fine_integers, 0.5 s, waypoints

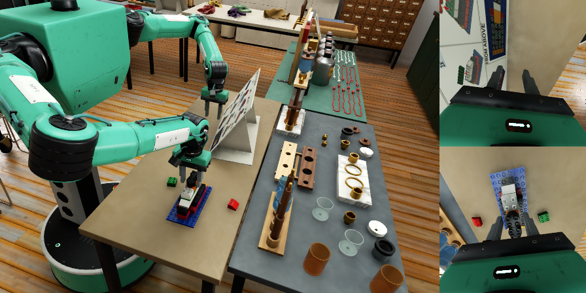R 521 -70 827, 0 -1 -100, -100 -9 0, 45. L 415 347 833, -1 -2 -100, -100 -9 1, 45. Base. Camera 824 -685 1475, -27 76 -59, 92 38 8
52088,-7039,82735,23195,-21154,104,4514,41517,34659,83297,22980,-21085,118,4543,0,0,0

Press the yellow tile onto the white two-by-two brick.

51636,-5132,86895,23184,-21147,108,4756,41493,34665,83277,22978,-21082,112,4543,-6,-14,-1
